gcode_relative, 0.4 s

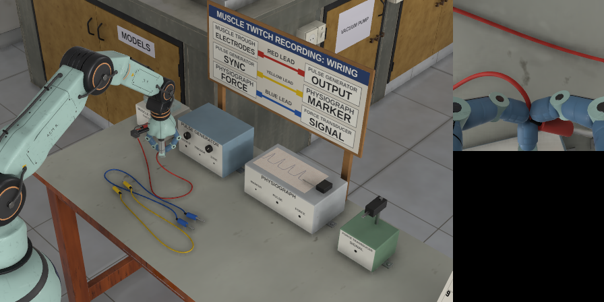R 610 169 57, 7 7 -100, 68 73 10, 4, tips 0 -8 132, 9 5 133, -11 5 133. Base. Camera -457 -1175 1308, 57 57 -59, 71 -71 1

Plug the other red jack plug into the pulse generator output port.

G91 G1 X-17.6 Y14.5 Z-1.4 A6.6 B1.4 C-21.7 S0.0
